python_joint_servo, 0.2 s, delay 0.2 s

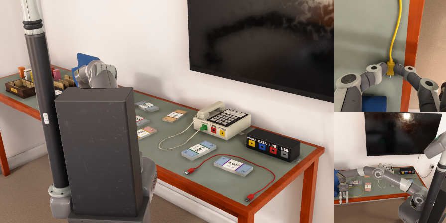R joints -20 69 19 44 -43 82 -131, 736 335 23, 1 -1 -100, -78 62 -2, 9, tips 0 -16 175, 30 120 161, 0 16 177, -30 120 161. Torso joints 671. Base. Camera -1084 -354 905, 91 15 -40, 14 -99 -5
arm.servo_j([-0.343, 1.198, 0.328, 0.770, -0.750, 1.427, -2.287])
arm.gripper.move(0.009)
arm.move_thumb(0.000, -0.016, 0.175)
arm.move_index(0.030, 0.120, 0.161)
arm.move_middle(0.000, 0.016, 0.177)
arm.move_ring(-0.030, 0.120, 0.161)
torso.move(0.671)
base.move(0.000, 0.000, 0.000)

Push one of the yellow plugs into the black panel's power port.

arm.servo_j([-0.341, 1.183, 0.330, 0.786, -0.748, 1.428, -2.286])
arm.gripper.move(0.000)
arm.move_thumb(0.000, 0.015, 0.157)
arm.move_index(0.030, 0.109, 0.169)
arm.move_middle(0.000, -0.031, 0.146)
arm.move_ring(-0.030, 0.109, 0.169)
